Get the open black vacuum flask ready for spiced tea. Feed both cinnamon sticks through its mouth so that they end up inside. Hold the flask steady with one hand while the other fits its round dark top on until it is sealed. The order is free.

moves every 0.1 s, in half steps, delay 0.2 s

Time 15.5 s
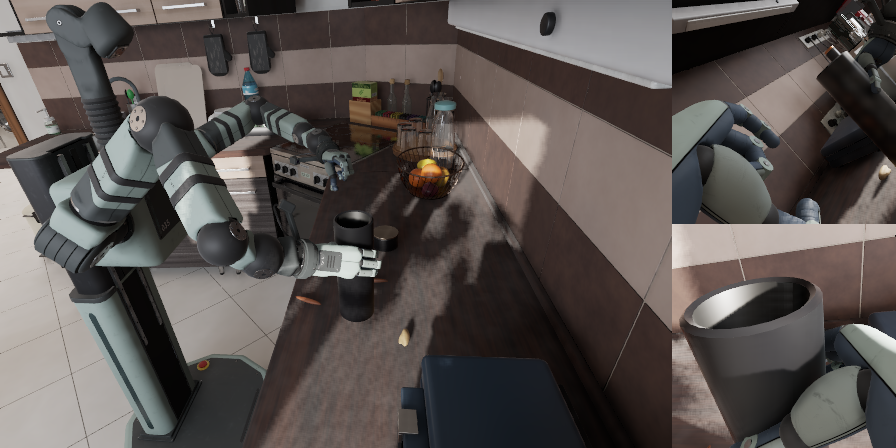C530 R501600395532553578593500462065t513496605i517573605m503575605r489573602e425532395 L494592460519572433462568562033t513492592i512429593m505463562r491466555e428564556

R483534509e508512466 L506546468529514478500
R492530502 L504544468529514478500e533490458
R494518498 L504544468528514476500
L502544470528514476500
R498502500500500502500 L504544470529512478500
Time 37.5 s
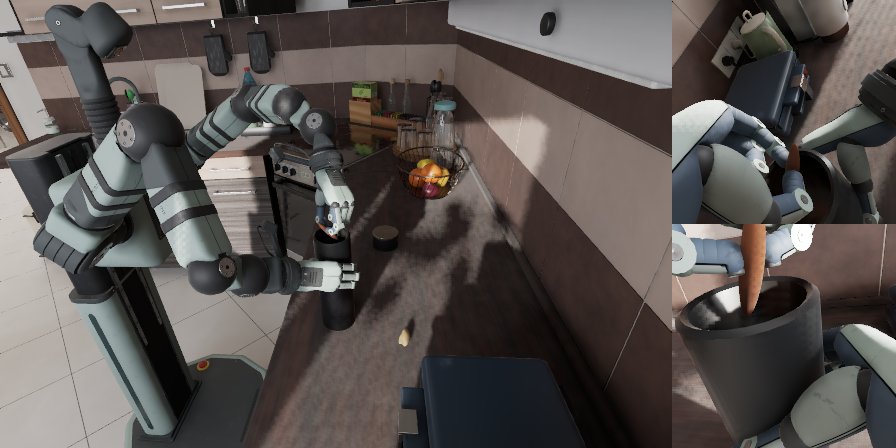C530 R490611401526553581595500469066t513495605i518573605m504575606r490573602e426534387 L488588398478597485444500583001t514471590i516453591m505463555r491465550e441544482

hold
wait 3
L498500504
hold
L498498504
hold
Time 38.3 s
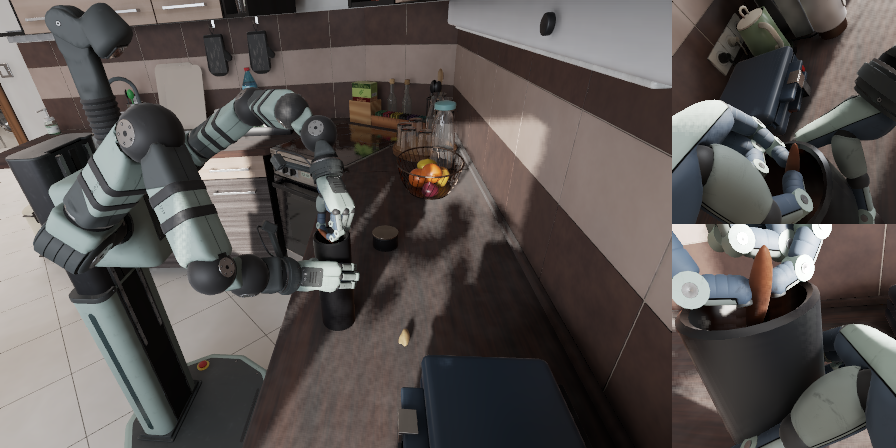C530 R490611401526553581595500469066t513495605i518573605m504575606r490573602e426534387 L488591398478596485444500583001t514471590i516453591m505463555r491465550e443546482

hold
Lt500498500m500500501
L498496502t500499500i500501500
Lt500501500i500499500m500500499
L498492504m500500499
L500474506500498500500t500501500i500499500
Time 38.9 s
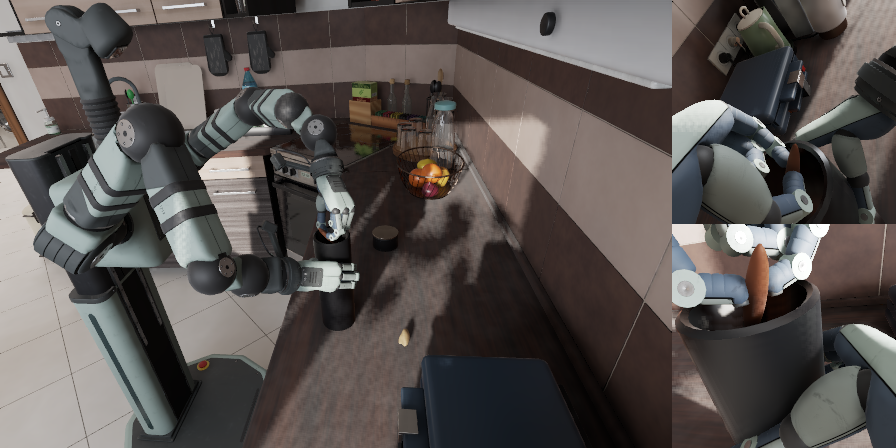C530 R490611401526553581595500469066t513495605i518573605m504575606r490573602e426534387 L488590398478596485444500583001t514471591i515453592m505463556r491465550e443546483

L503456514498496500500t500501500i500499500
L513462543492488504500t500503500i499497500
L526478576486480507500t500507500i499492500m500500502r500501502
L536500598481474509500t500509501i499489500m500500505r500501504
L536514604481472511500t500510501i499488500m500501506r500501504
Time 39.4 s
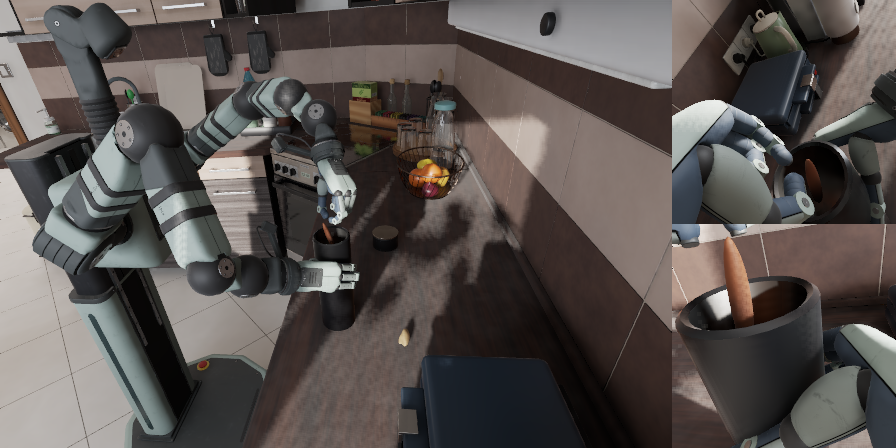C530 R490611400526553581595500469066t513495605i518573605m504575606r490573602e426534387 L490583404478596481439502579005t514474591i515451592m505463555r491465550e442543486

L534532600481470511500t499510501i499488500m500500505r500501503
L534544594481472509500t499511501i498488500m500500503r500501502e514556605
L533552592479472509500t499512505i499488504e508564601
L533552592479472511500t499513509i499489508r500500501e498562592
L533552592481470511500t500512511i500489512e491560584
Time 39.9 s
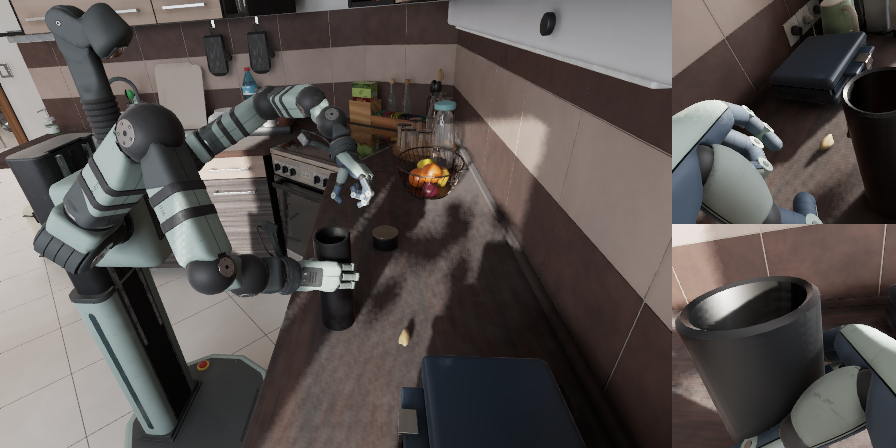C530 R490611401526553581595500469066t513495605i518573605m504575606r490573602e426534387 L500590429478588459420508560029t513489592i513432592m505463562r492466554e447551515

L533554590481470511500t501512508i500492510
L531554590481472509500t501509503i500490504
L531554590481472509500t500506500i500493500
L533552590479472509500t499505499
L533554588479472511500
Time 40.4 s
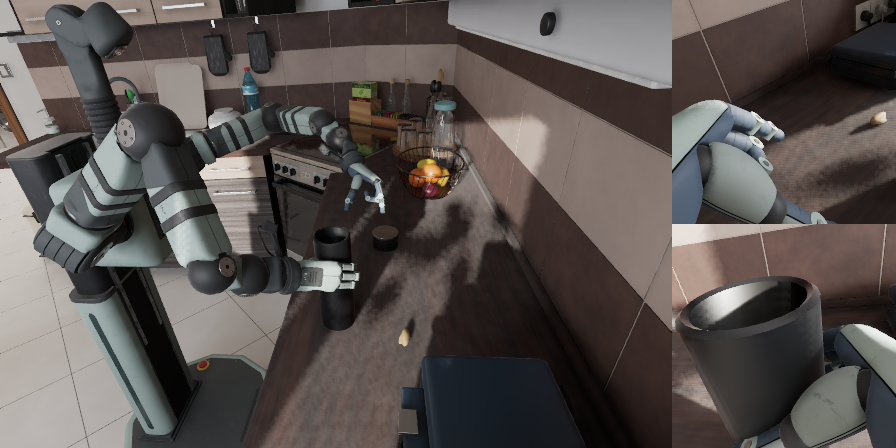C530 R490611401526553581595500469066t512495605i518573605m504575606r490573602e426533387 L509604452484577439407508535055t513507604i512415605m505463562r491466555e444566538

L531554590481470509500
L531552588481470509500
L527548580481474509500
L524542570484478507500
L519532553488482505500e487528511
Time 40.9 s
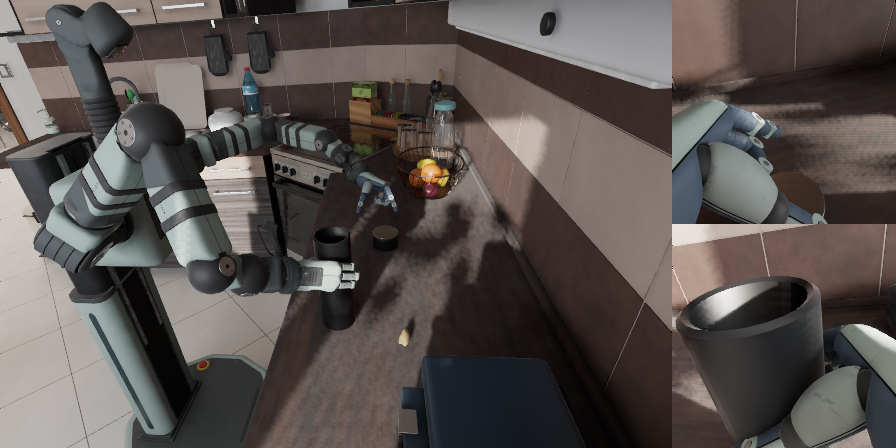C530 R490611401526553581595500469066t512495605i518573605m504575606r490573602e426533387 L518618475496564423400503508061t512511603i512411604m505463562r491466555e436578551

L514522537492486504500e496524506
L505510518
L500502506
L498498498500500500500
hold
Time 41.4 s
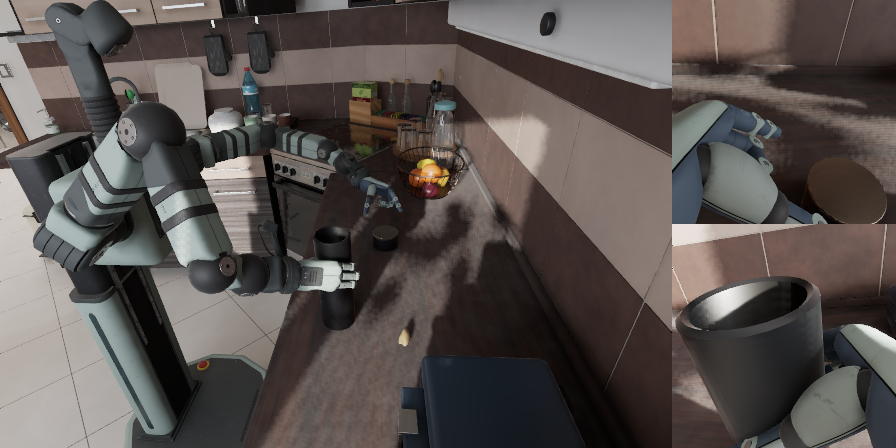C530 R490611401526553581595500469066t512495605i518573605m504575606r490573602e426533387 L523624486503557418400500496061t512511603i512411604m505463562r491466555e433584555

hold
Li501499500m500500504r500500501
Li503499500m499498518r500502511
Li504499500m498480536r499491533
Rt501525502 Li504500500m498454538r498461545
Lm499455525r498446535
L498498500m500466509r499452515
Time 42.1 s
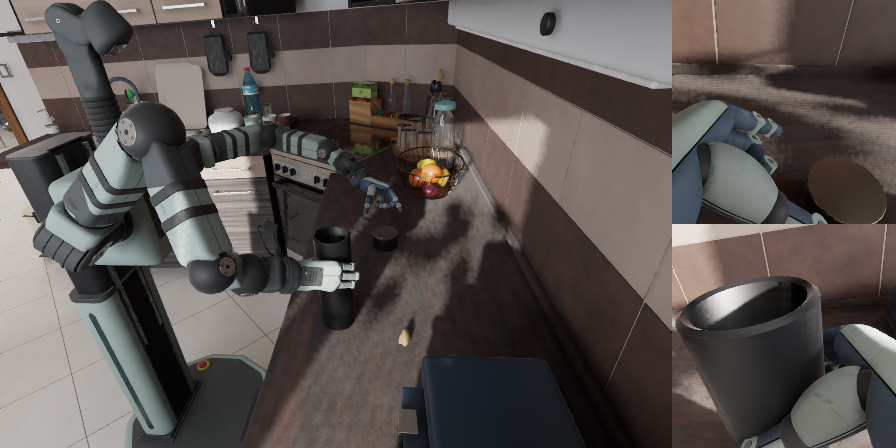C530 R490611401526553581595500469066t512495605i518573605m504575606r490573602e426533387 L523624486503557418400500496061t512511603i514411604m505463573r492468561e433584555

Lm500483500r500477501
Lr500490498
L498500496r500496499
L499510484
L500524470
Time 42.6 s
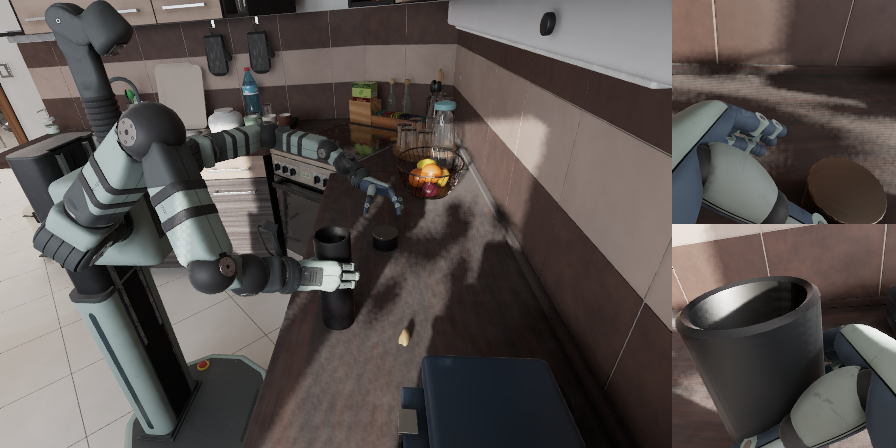C530 R490611401526553581595500469066t513495605i518573605m504575606r490573602e426533387 L523624486503557418400500496081t512511603i517414605m503412605r490413603e433584555

L500532460
L499536454
L501536454
L499536456
L500528464
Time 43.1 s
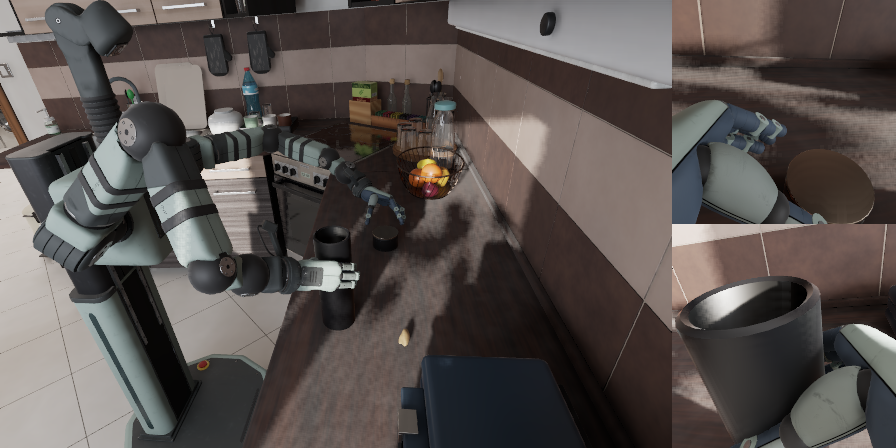C530 R490611401526553581595500469066t513495605i518573605m504575606r490573602e426533387 L523630479503557418400500496081t512511603i517414605m503410605r489410602e436587551

L500522472
L499512484
hold
hold
hold
